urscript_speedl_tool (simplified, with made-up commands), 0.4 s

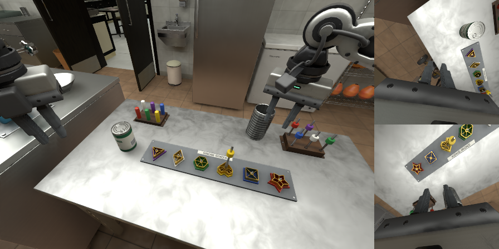R 236 260 298, 0 100 0, -80 0 60, 34. L -271 218 207, 0 100 0, 83 0 55, 20. Base. Head 3 43. Camera 451, 0 68 73, 100 0 0

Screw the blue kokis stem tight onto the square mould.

right: speedl(in_tool([-0.173, -0.135, 0.059, 0.00, 0.00, -1.74]), a=5)
right: rq_move(175)
left: speedl(in_tool([0.000, 0.000, 0.000, 0.00, 0.00, 0.00]), a=5)
left: rq_move(209)
set_base([0.000, 0.000, 0.000])
set_head([0.00, 0.00])
